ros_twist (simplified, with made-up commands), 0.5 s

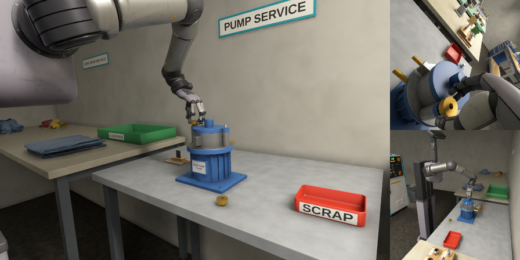R 488 -82 201, 0 0 -100, -12 -99 0, 36, tips 13 15 105, 20 64 105, 5 64 106, -8 34 55. Base. Camera -114 -596 292, 75 64 -15, 64 -76 -5

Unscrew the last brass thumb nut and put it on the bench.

twist: {linear: {x: -0.001, y: 0.002, z: 0.000}, angular: {x: 0.01, y: 0.00, z: -2.08}}
gripper: {position: 0.036}
thumb: {thumb_x: 0.000, thumb_y: 0.000, thumb_z: 0.000}
index: {index_x: 0.000, index_y: 0.000, index_z: 0.000}
middle: {middle_x: 0.000, middle_y: 0.000, middle_z: 0.000}
ring: {ring_x: 0.000, ring_y: 0.000, ring_z: 0.000}
cmd_vel: {linear: {x: 0.000, y: 0.000}, angular: {z: 0.000}}
